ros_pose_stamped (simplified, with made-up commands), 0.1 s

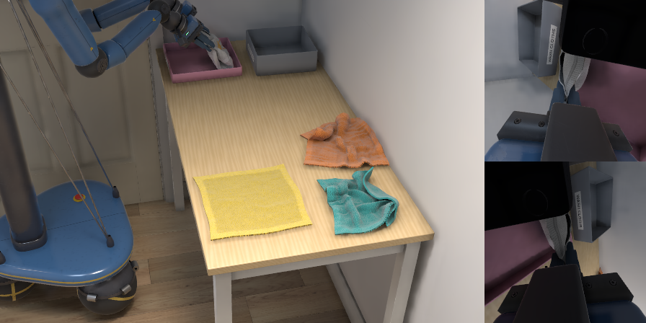R 612 42 108, 75 -2 -67, 66 -10 74, 8. L 628 151 108, 72 -19 -67, -66 10 -74, 9. Base. Camera 36 -1878 1093, 27 75 -60, 94 -34 0
right_pose: {position: {x: 0.6123, y: 0.0419, z: 0.1076}, orientation: {x: 0.678, y: 0.611, z: 0.297, w: 0.281}}
right_gripper: {position: 0.0077}
left_pose: {position: {x: 0.6277, y: 0.1507, z: 0.1078}, orientation: {x: -0.585, y: 0.701, z: -0.331, w: 0.237}}
left_gripper: {position: 0.0090}
base: {forward: 0.0000, left: 0.0000, turn_left: 0.000}

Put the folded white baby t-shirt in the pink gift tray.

right_pose: {position: {x: 0.6040, y: 0.0430, z: 0.0974}, orientation: {x: 0.679, y: 0.611, z: 0.295, w: 0.279}}
right_gripper: {position: 0.0075}
left_pose: {position: {x: 0.6194, y: 0.1516, z: 0.0968}, orientation: {x: -0.586, y: 0.702, z: -0.330, w: 0.234}}
left_gripper: {position: 0.0076}
base: {forward: 0.0001, left: 0.0001, turn_left: 0.000}
